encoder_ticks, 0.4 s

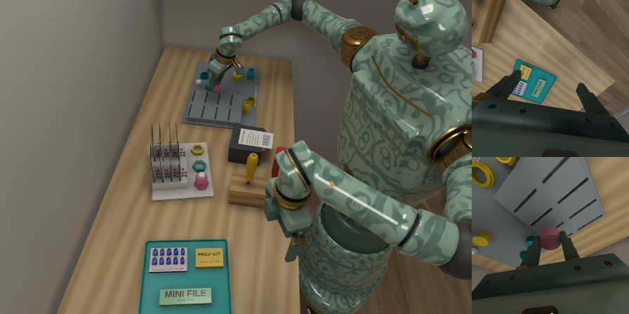R joints 83 85 -86 104 -132 86 -133, 449 -515 105, 18 -16 -97, 75 66 3, 37. L joints 116 45 -94 94 142 -119 89, 521 245 277, 0 0 -100, 0 100 0, 110. Torso joints 283. Base. Camera 788 604 955, -26 -63 -73, -95 30 8
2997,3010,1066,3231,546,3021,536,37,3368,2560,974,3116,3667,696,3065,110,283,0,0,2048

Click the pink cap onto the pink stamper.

3034,2908,1051,3306,482,3055,540,0,3368,2560,974,3116,3666,696,3064,110,283,0,0,2048
